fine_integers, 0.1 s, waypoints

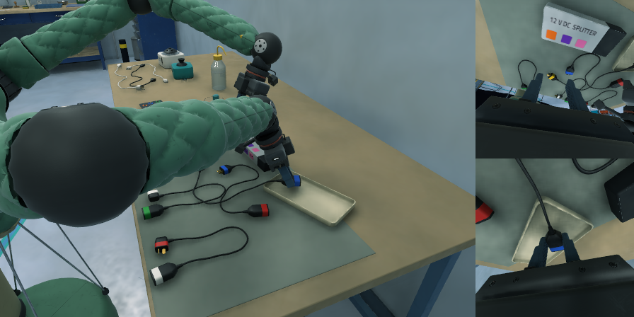R 877 -211 39, 40 -12 -91, 27 96 0, 29. L 798 1 137, -41 -10 -91, 24 -97 0, 46. Camera 575 -847 532, 21 82 -53, 97 -25 -1
87688,-21142,3877,3752,26853,-851,2888,79787,107,13709,29993,3636,-6683,4594

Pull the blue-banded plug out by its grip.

87717,-21255,2283,3669,26843,-841,0,79860,112,13643,29988,3622,-6710,4594
